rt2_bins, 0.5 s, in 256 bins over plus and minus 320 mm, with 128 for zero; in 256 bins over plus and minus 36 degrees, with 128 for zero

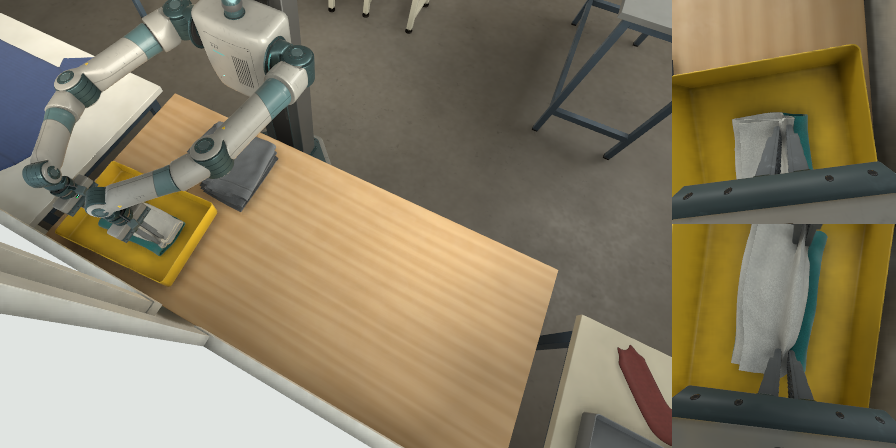R 768 -175 840, -3 19 -98, 100 7 -2, 11. L 756 39 843, -3 19 -98, 100 7 -2, 10. Base. Camera 837 772 1986, -35 -17 -92, -47 88 1

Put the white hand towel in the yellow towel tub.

0 128 128 128 128 128 128 242 128 128 128 127 128 128 244 128 128 128
